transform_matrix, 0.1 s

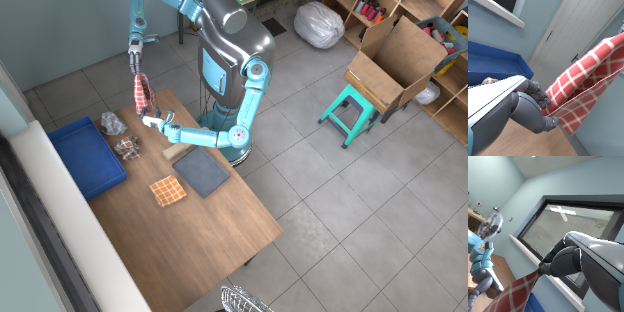R 526 -53 381, 37 62 -69, 50 50 71, 0, tips 12 42 125, 17 51 125, 3 50 125. L 522 12 186, -46 -84 -30, -89 43 16, 30, tips 15 -25 124, 21 -69 125, 4 -70 125. Base. Camera 933 908 1505, -39 -31 -87, -78 61 13
right matrix: -0.783 0.499 0.370 0.526 0.609 0.497 0.618 -0.053 0.124 0.710 -0.694 0.381; gripper: 0.000; thumb: 0.012 0.042 0.125; index: 0.017 0.051 0.125; middle: 0.003 0.050 0.125
left matrix: 0.002 -0.889 -0.458 0.522 -0.342 0.430 -0.836 0.012 0.940 0.159 -0.303 0.186; gripper: 0.030; thumb: 0.015 -0.025 0.124; index: 0.021 -0.069 0.125; middle: 0.004 -0.070 0.125
base: 0.000 0.000 0.000

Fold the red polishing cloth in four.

right matrix: -0.784 0.498 0.370 0.526 0.608 0.498 0.618 -0.053 0.124 0.710 -0.693 0.381; thumb: 0.018 0.066 0.116; index: 0.019 0.037 0.119; middle: 0.004 0.043 0.122
left matrix: 0.004 -0.889 -0.457 0.518 -0.342 0.428 -0.836 0.008 0.940 0.159 -0.302 0.185; thumb: 0.016 -0.025 0.124
